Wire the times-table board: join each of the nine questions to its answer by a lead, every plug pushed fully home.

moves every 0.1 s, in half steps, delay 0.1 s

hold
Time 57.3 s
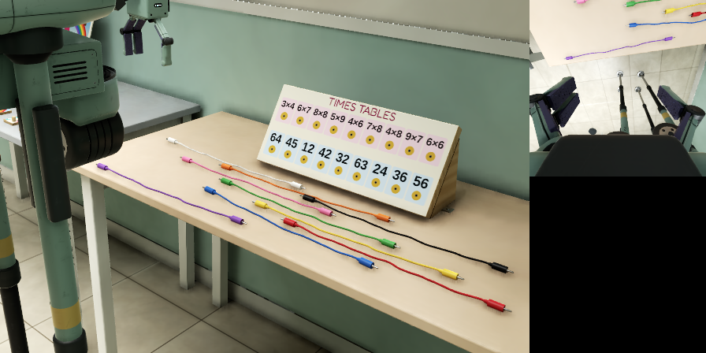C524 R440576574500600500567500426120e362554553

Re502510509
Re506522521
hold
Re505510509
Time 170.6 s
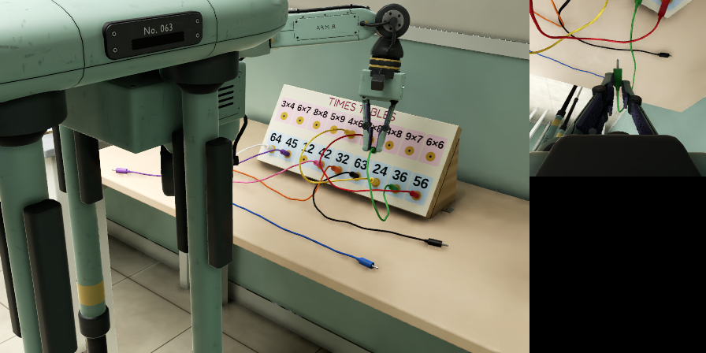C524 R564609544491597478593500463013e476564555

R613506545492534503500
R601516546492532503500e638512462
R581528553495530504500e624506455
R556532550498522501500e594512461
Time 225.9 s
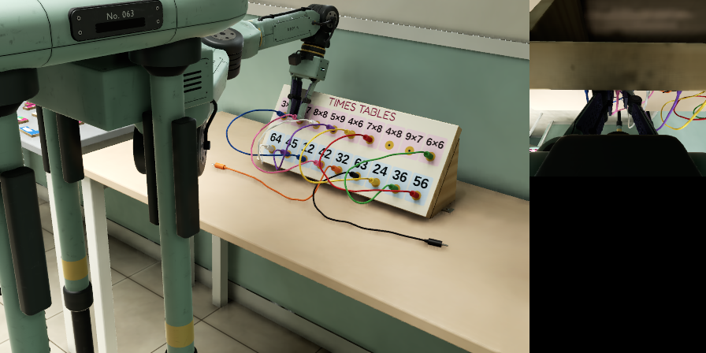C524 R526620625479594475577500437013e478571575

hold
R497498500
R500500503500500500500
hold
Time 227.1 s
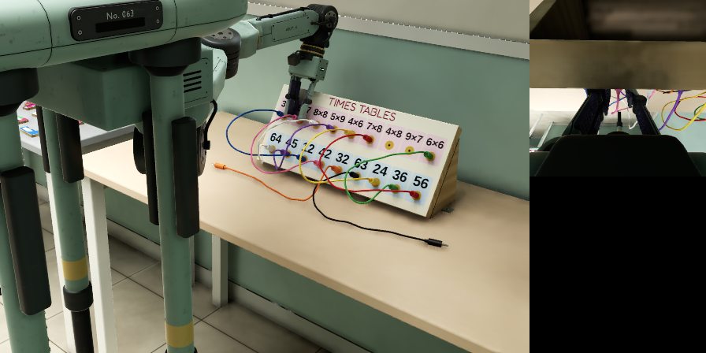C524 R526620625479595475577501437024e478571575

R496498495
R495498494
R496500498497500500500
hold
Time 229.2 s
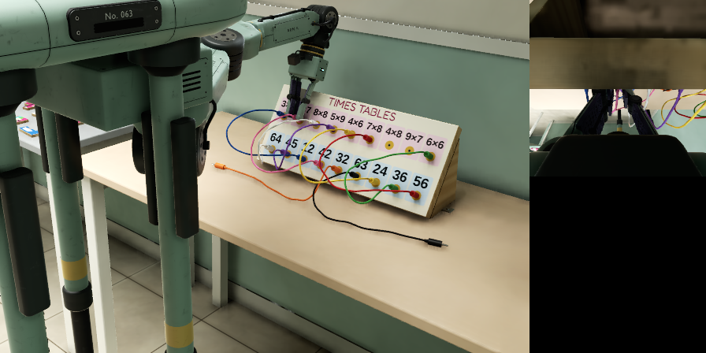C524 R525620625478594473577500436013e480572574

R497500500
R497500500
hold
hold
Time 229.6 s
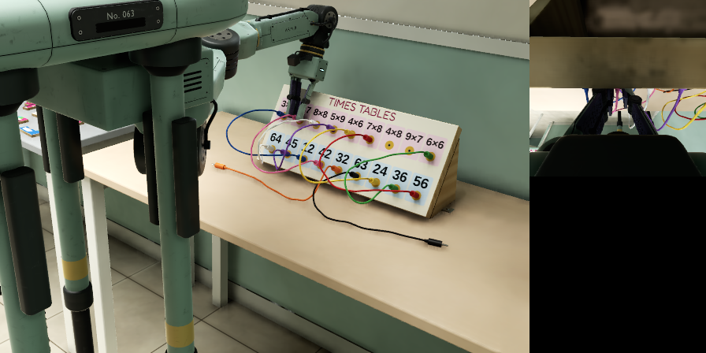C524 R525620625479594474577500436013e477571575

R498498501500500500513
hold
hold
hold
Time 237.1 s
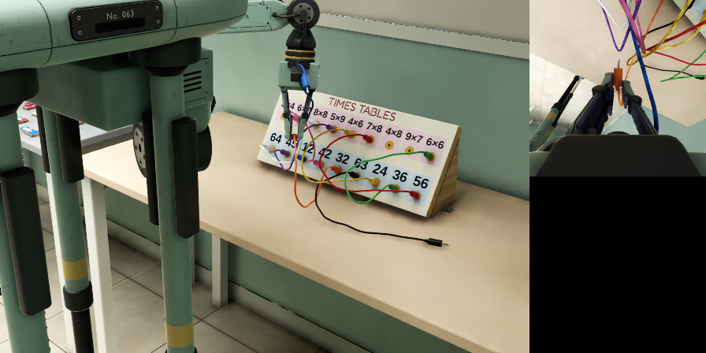C524 R524609560496598482599501483013e437561568

R628502528491538502500e647498518
R626502529491536502500e649506507
R626504532491538502500e655518494
R612514540492536503500e646526483
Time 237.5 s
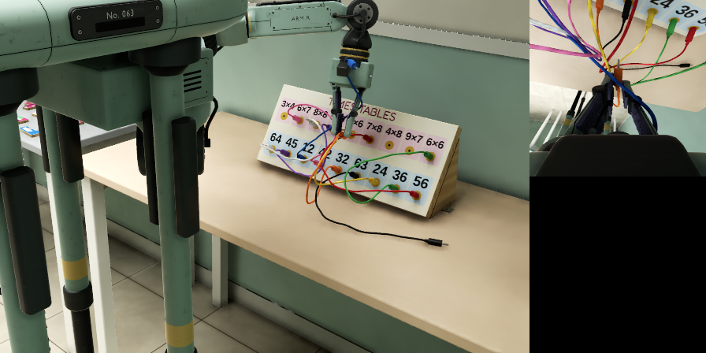C524 R551609566488596476590500456013e469562573

R592526548495532504500e630528476
R566534550497524502500e596520474
R540532542e559514482
R523522530
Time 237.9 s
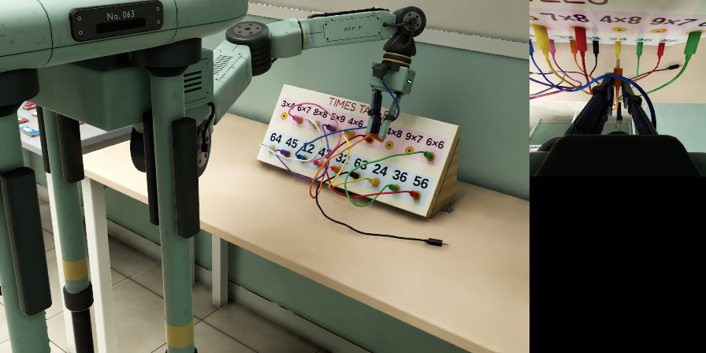C524 R570614574479594473578500437013e496568569

hold
hold
hold
hold
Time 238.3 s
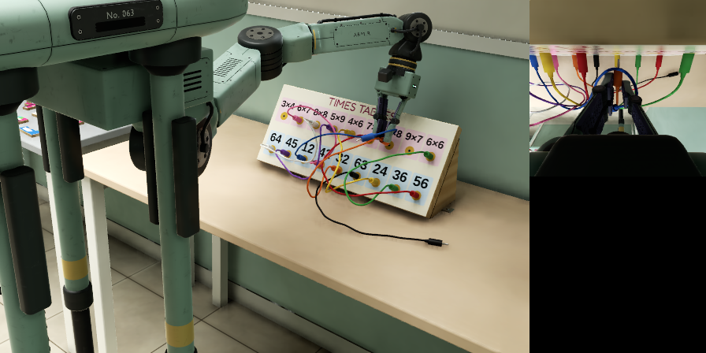C524 R573616578479594474577500436013e500569567

hold
hold
R491490492
R481478479503504498500
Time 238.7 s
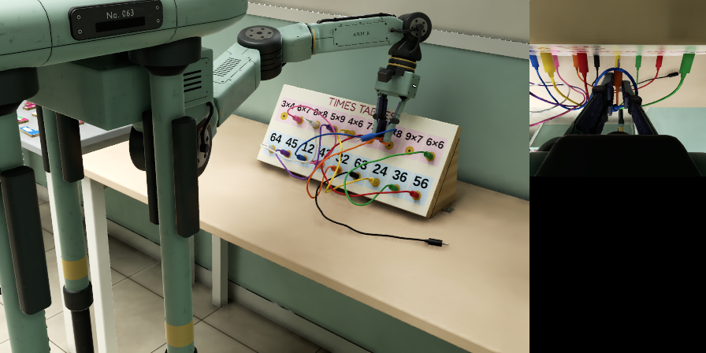C524 R573616578479594475577500436013e500569567

R472470466510510493500
R464468457513516487500e431462512
R459470453515518486500e422460510
R455472451513520485500e422464507
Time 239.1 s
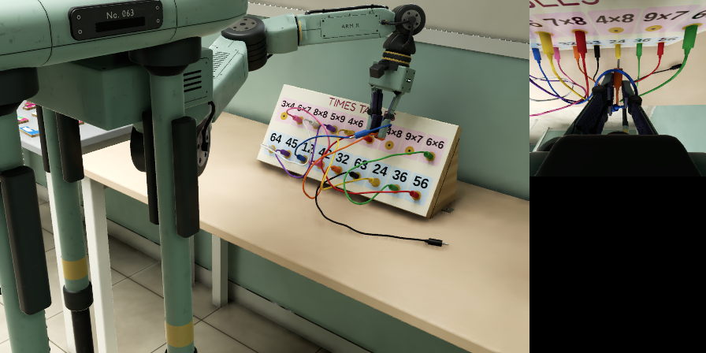C524 R568611572483597482573500431013e490564570

R455480454512520483500
R451486452514520482500
R449492453512518483500
R449496456512518483500
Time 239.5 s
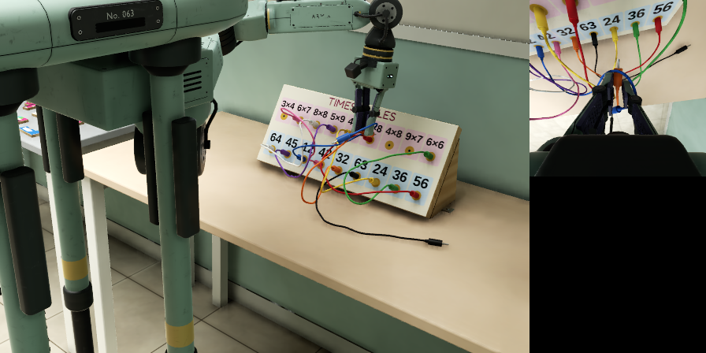C524 R559607563492599494563500422013e472558571

R447498457511520481500e419498499
R447500457511520481500e419502497
R452500461508518484500e428506495
R459502466506516485500
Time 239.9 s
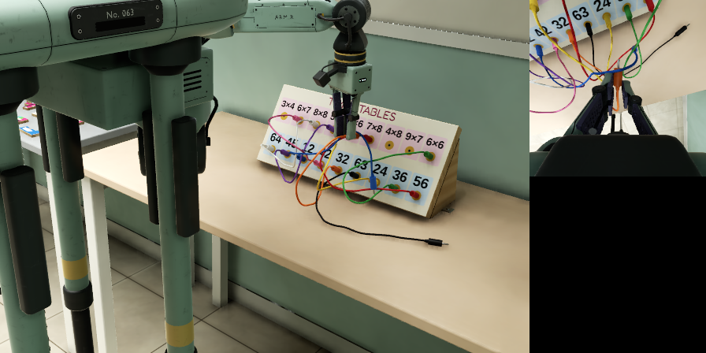C524 R547606552507600505550501413013e455557571

R468500474504512489500
R477500483504508492500
R488500491
hold
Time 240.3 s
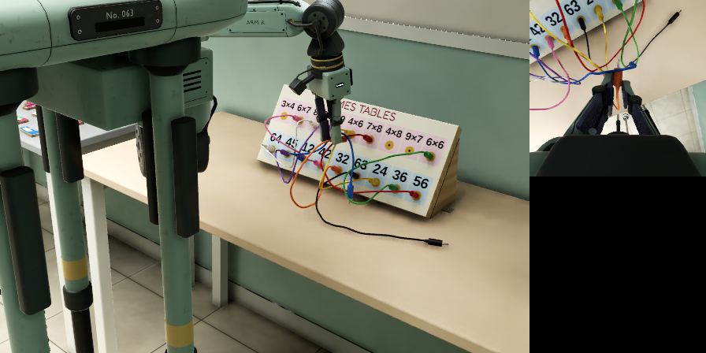C524 R539606546517598508542501409013e444559570

hold
hold
hold
hold
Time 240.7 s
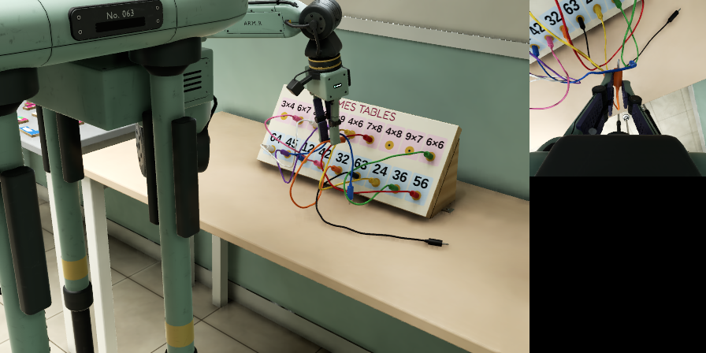C524 R539606546517598508542500409013e444560570

hold
R498494501502506493500
R496486501504512489500
R491480502505516484500
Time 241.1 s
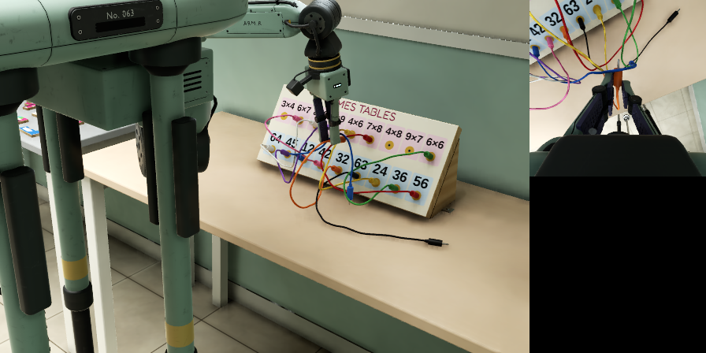C524 R539606546519598509540500408013e443560570

R491478502505518481500
R490476500507520480500
R491476502507520480500
R491478502505518481500
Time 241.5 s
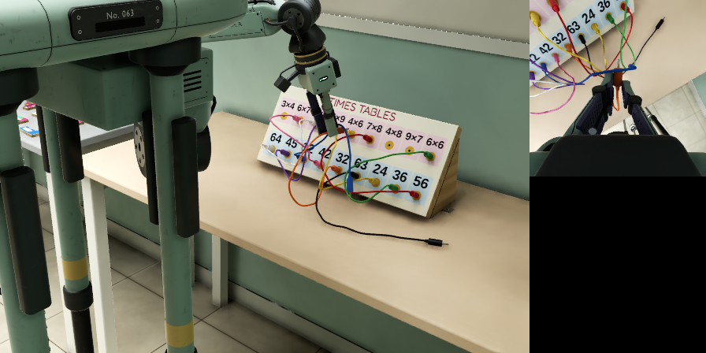C524 R537601546533594510528500404013e434567570

R493480500504516482500
R494484499502512486500e472526494
R494490499501510492500
R488498491500514497500
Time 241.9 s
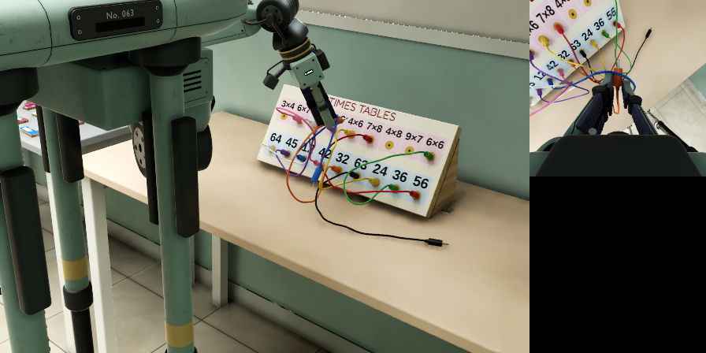C524 R535597546546589508517500401013e427574568

R481504482499520498500
R472510474500528500500
R467512470500534500500
R464518467500536500500
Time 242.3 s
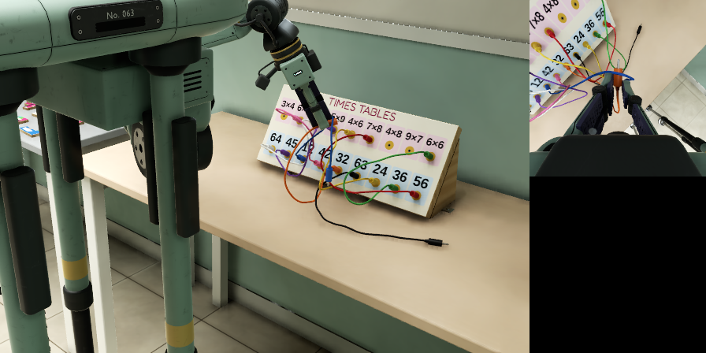C524 R531598543548588501503500400013e423581568

R468524469498536501500e481550495
R475532471498536501500
R485538477498536501500
R491546482500536500500
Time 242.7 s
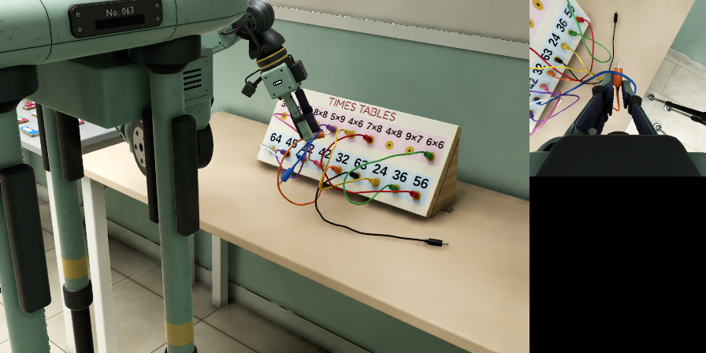C524 R525603537547588489476500403013e420592567

R497548487500536500500
R503550490500536500500
R505550494500534500500
R506550495501522502500e507534500
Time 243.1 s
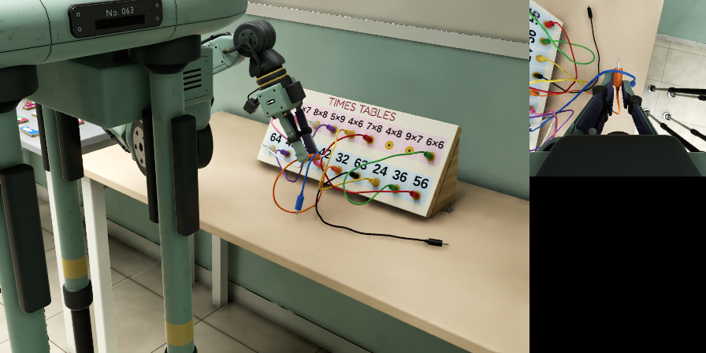C524 R524613534542588476451500413013e422605567

R506548495
R504536495
R502522499
R500512500
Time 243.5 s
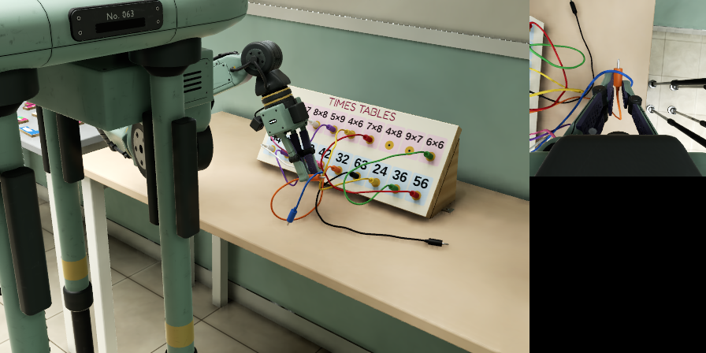C524 R525623533539588473443500418013e423611566

hold
hold
hold
hold
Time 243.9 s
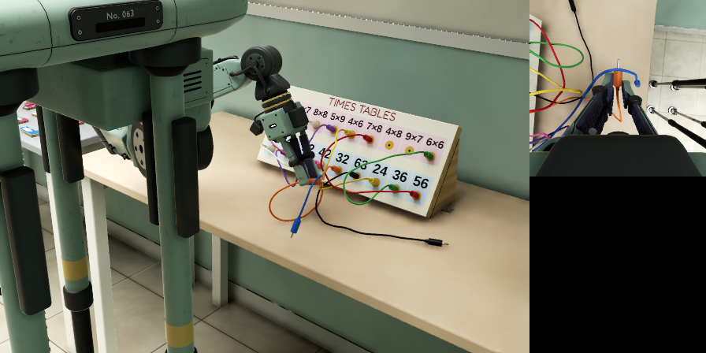C524 R525624533539588473443500418013e423613566

hold
hold
hold
hold
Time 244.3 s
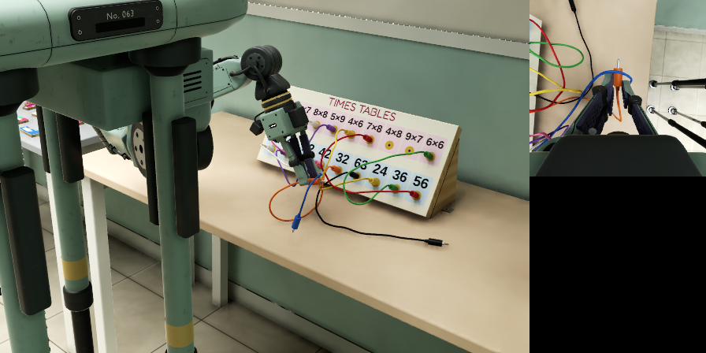C524 R525624533539588473443500418013e423613566

hold
hold
hold
hold
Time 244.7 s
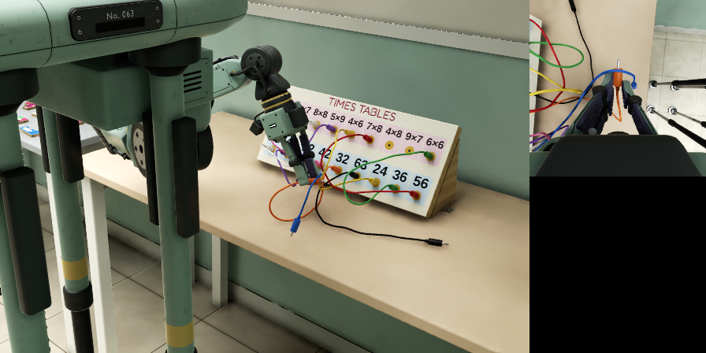C524 R525624533539588473443500418013e423613566

hold
hold
hold
hold
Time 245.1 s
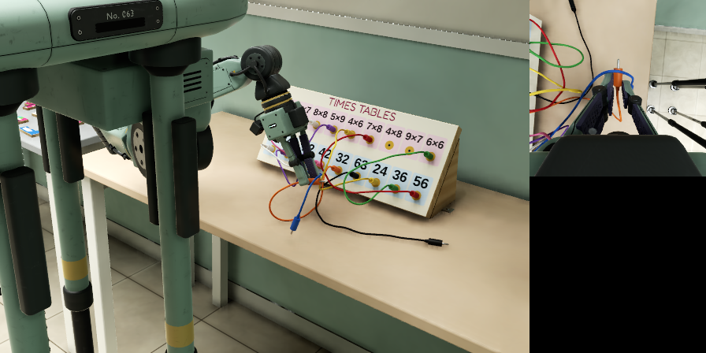C524 R525624533539588473443500418013e423613566

hold
hold
hold
hold
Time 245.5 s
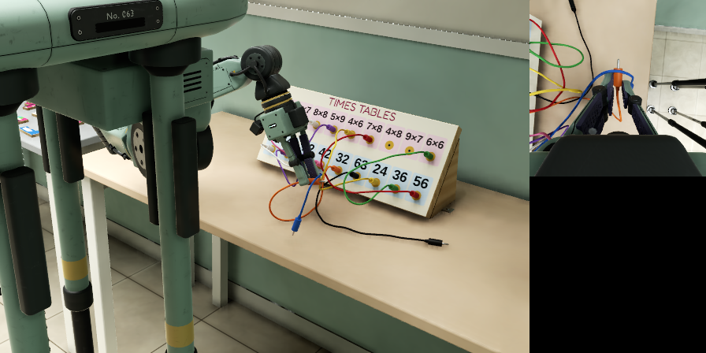C524 R525624533539588473443500418013e423613566

hold
hold
hold
hold
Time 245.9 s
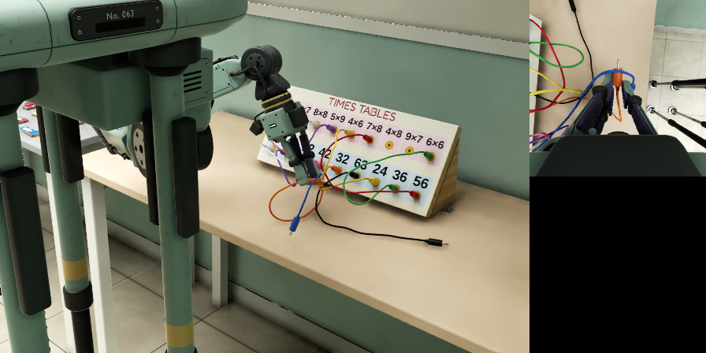C524 R525624533539588473443500418013e423613566

hold
hold
hold
hold
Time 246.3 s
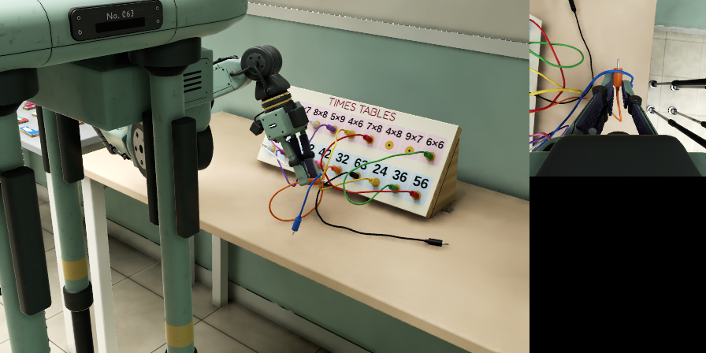C524 R525624533539588473443500418013e423613566

hold
hold
hold
hold
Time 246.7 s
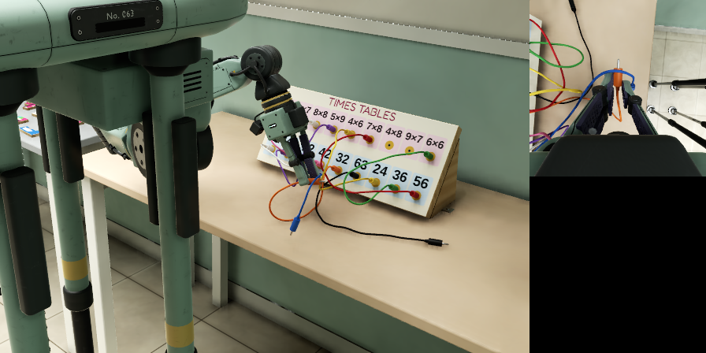C524 R525624533539588473443500418013e423613566

hold
hold
hold
hold
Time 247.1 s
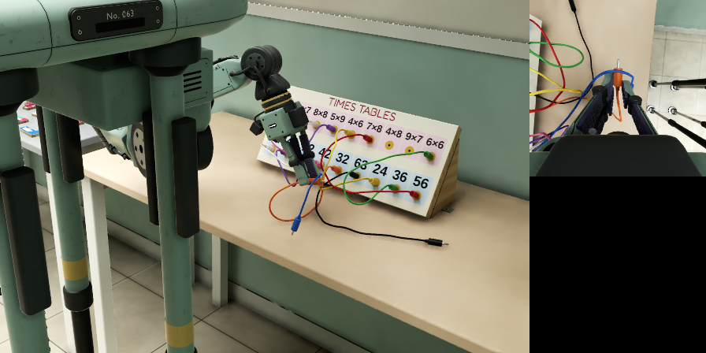C524 R525624533539588473443500418013e423613566

R503514500
R503530500
R504544502504506505500
R503552500510512513500
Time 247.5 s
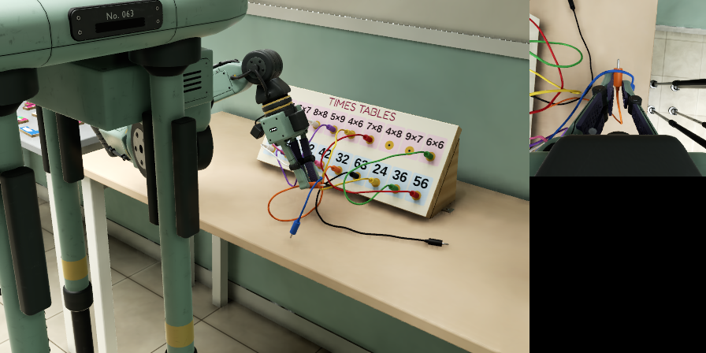C524 R526627533539588473443500418013e423615565

R504558499513514517500e529484518
R504558502516514518500e533478520
R504558502516516518500e539482521
R504556502516516518500e541484521
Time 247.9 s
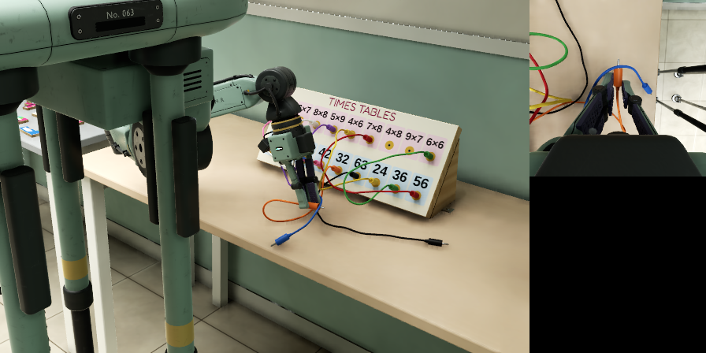C524 R527639533527594477435500424013e428613568

R504552502517514515500
R503544500513512510500
R503532500506506505500
R501524502
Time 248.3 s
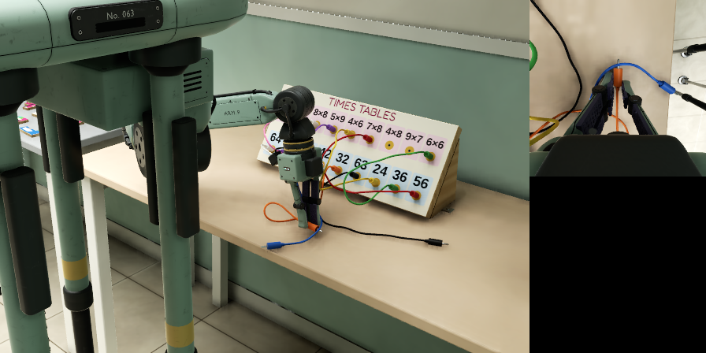C524 R527650533514598485428500431013e436611571

R500512500
R500504500500500500500
hold
hold
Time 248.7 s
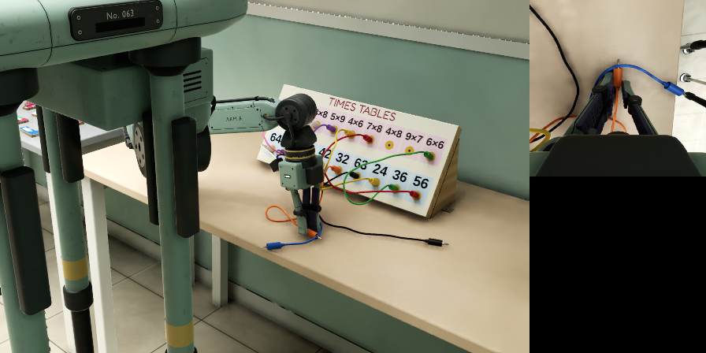C524 R528653533513598486427500432013e436613571

hold
hold
hold
hold
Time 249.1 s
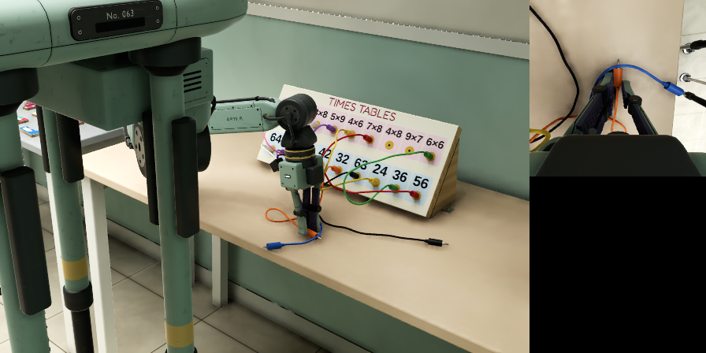C524 R528653533513598486427500432013e436613571

R508500494
R517500487500498500500
R525500480
R529498478500498500500
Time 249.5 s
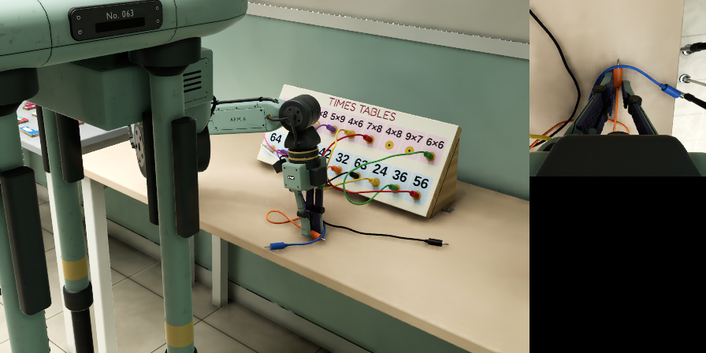C524 R530653531513598486428500431013e439613572

R532498476500498500500
R533500477500496500500
R530500480
R524500482
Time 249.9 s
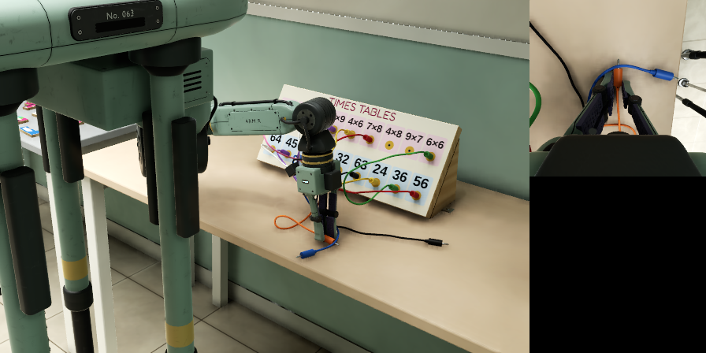C524 R537653526513598487429500430013e449612574

R519500485499498498500
R513500490
R506500495
hold
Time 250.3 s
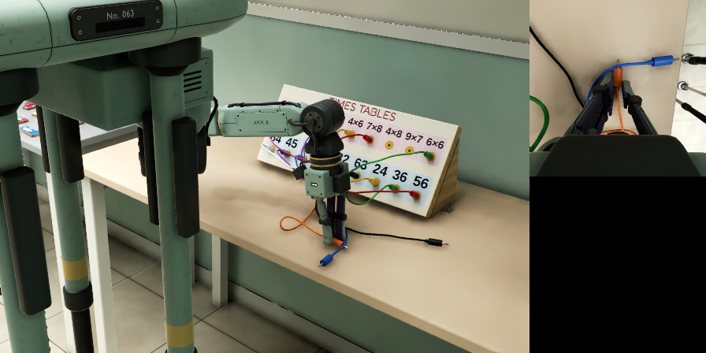C524 R540653524513598486430500429013e454613575

hold
hold
hold
hold
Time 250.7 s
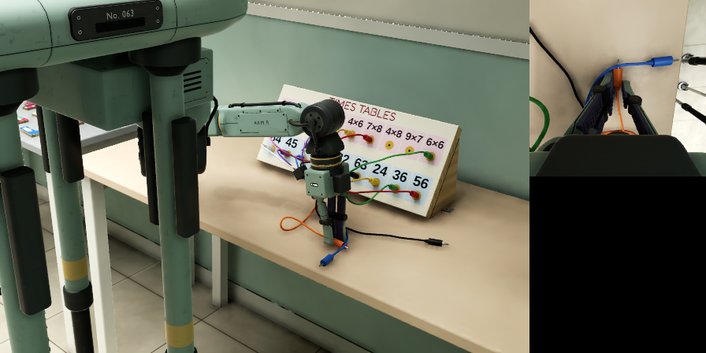C524 R540653524514598486430500429013e455613575

hold
R500500500500500500513
hold
hold
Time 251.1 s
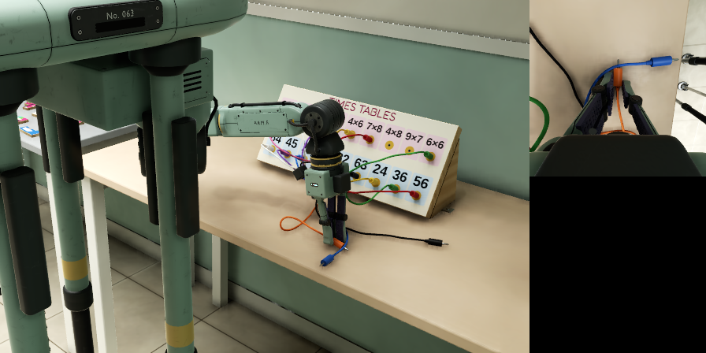C524 R540653524514598486430500429017e455613575

hold
hold
hold
R500490500500504500500
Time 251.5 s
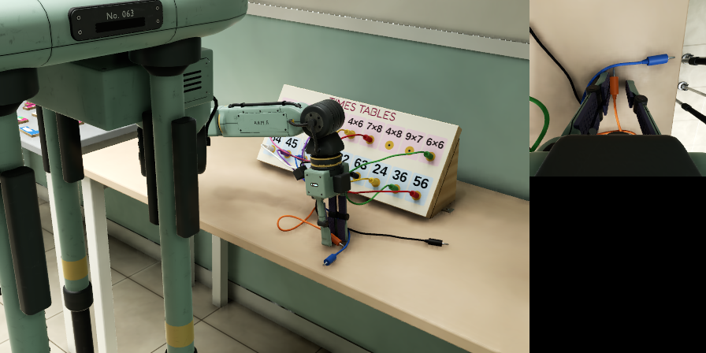C524 R540653524514598486430500429026e455613575

R500470500500510500500e505476506
R499456498500524500500
R500458497500544500500
R499464496500558500500
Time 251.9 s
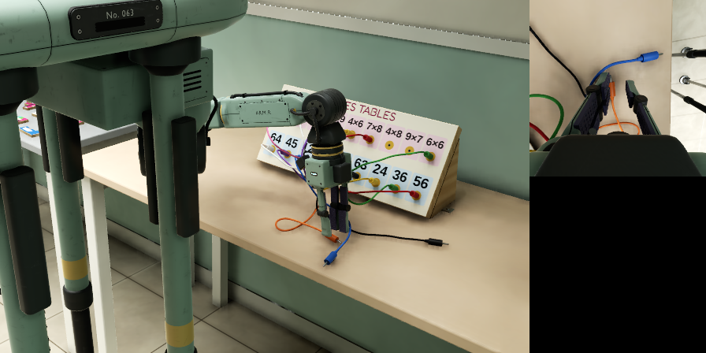C524 R540647523512598485421500439026e456609576

R500468493500562500500
R499472486500562500500
R499476478500562500500e540480502
R498482471500562500500e536452505
